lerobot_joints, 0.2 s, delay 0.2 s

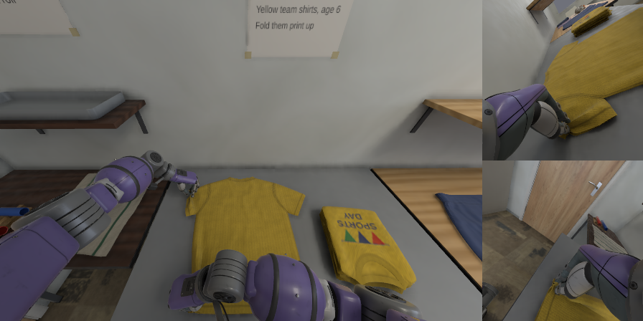R joints 49 17 -75 113 36 -65 -11, 245 130 17, 0 1 -100, 0 100 1, 0, tips 15 36 125, 22 50 126, 3 51 127, -13 47 122. L joints 83 27 -63 33 103 -63 -82, 606 215 20, -1 1 -100, -32 95 1, 0, tips 14 -38 125, 22 -49 125, 4 -50 125, -12 -47 122. Torso joints 448. Base. Head 0 40. Camera 164 0 582, 77 0 -64, 0 -100 0
{"right_j1.pos": 48.9, "right_j2.pos": 16.9, "right_j3.pos": -74.8, "right_j4.pos": 112.8, "right_j5.pos": 35.6, "right_j6.pos": -64.7, "right_j7.pos": -10.9, "right_grip.pos": 0, "right_thumb_x.pos": 14.9, "right_thumb_y.pos": 36.3, "right_thumb_z.pos": 125.5, "right_index_x.pos": 21.9, "right_index_y.pos": 50.3, "right_index_z.pos": 125.7, "right_middle_x.pos": 3.3, "right_middle_y.pos": 50.7, "right_middle_z.pos": 127.0, "right_ring_x.pos": -12.5, "right_ring_y.pos": 47.5, "right_ring_z.pos": 122.1, "left_j1.pos": 82.5, "left_j2.pos": 26.6, "left_j3.pos": -62.7, "left_j4.pos": 33.3, "left_j5.pos": 102.9, "left_j6.pos": -63.1, "left_j7.pos": -82.1, "left_grip.pos": 0, "left_thumb_x.pos": 13.6, "left_thumb_y.pos": -37.7, "left_thumb_z.pos": 124.7, "left_index_x.pos": 21.8, "left_index_y.pos": -48.6, "left_index_z.pos": 125.1, "left_middle_x.pos": 3.8, "left_middle_y.pos": -50.3, "left_middle_z.pos": 125.4, "left_ring_x.pos": -12.4, "left_ring_y.pos": -47.3, "left_ring_z.pos": 121.9, "t1.pos": 447.7, "forward.pos": 0.0, "left.pos": 0.0, "turn_left.pos": 0.0, "pan.pos": -0.1, "tilt.pos": 40.1}

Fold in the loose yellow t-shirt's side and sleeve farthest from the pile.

{"right_j1.pos": 48.1, "right_j2.pos": 19.2, "right_j3.pos": -73.9, "right_j4.pos": 114.6, "right_j5.pos": 36.9, "right_j6.pos": -61.5, "right_j7.pos": -12.2, "right_grip.pos": 0, "right_thumb_x.pos": 20.5, "right_thumb_y.pos": 79.7, "right_thumb_z.pos": 102.0, "right_index_x.pos": 18.5, "right_index_y.pos": 25.5, "right_index_z.pos": 113.0, "right_middle_x.pos": 5.2, "right_middle_y.pos": 35.1, "right_middle_z.pos": 118.4, "right_ring_x.pos": -12.5, "right_ring_y.pos": 47.6, "right_ring_z.pos": 122.0, "left_j1.pos": 83.6, "left_j2.pos": 30.4, "left_j3.pos": -63.8, "left_j4.pos": 43.5, "left_j5.pos": 100.3, "left_j6.pos": -63.5, "left_j7.pos": -73.4, "left_grip.pos": 0, "left_thumb_x.pos": 20.6, "left_thumb_y.pos": -77.6, "left_thumb_z.pos": 103.1, "left_index_x.pos": 17.8, "left_index_y.pos": -25.3, "left_index_z.pos": 113.3, "left_middle_x.pos": 5.1, "left_middle_y.pos": -38.4, "left_middle_z.pos": 119.0, "left_ring_x.pos": -12.4, "left_ring_y.pos": -48.0, "left_ring_z.pos": 121.9, "t1.pos": 447.8, "forward.pos": -0.1, "left.pos": 0.2, "turn_left.pos": 0.0, "pan.pos": -0.1, "tilt.pos": 40.1}
